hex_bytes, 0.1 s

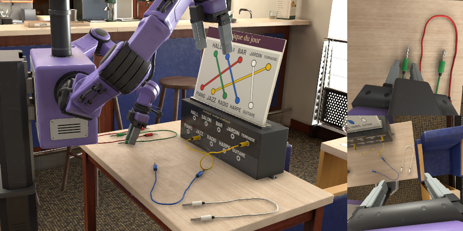R 109 163 1133, 22 97 11, 56 -4 -83, 94. L -155 628 1665, -32 94 -12, -37 0 93, 30. Base. Camera 644, 1 30 95, 100 -3 0

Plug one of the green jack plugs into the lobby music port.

800800800800800800000800800800800800800AD8800800800
